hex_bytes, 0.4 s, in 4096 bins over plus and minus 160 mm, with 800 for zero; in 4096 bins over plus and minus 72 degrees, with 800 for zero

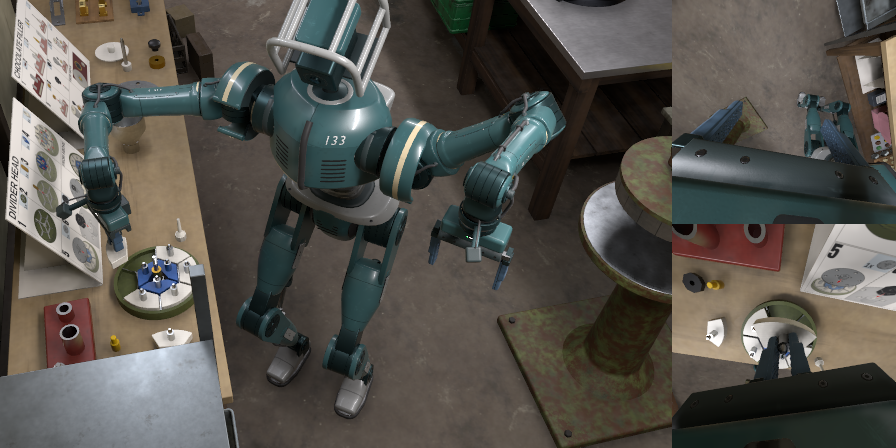R -431 1251 1093, 0 100 0, -62 0 79, 15. L 275 1011 845, 0 100 0, -89 0 45, 110. Base. Camera 1426, 3 73 68, 100 -4 0

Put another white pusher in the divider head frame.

7FE80798A800800800FFE8008008008008008000007FD7FC7FF
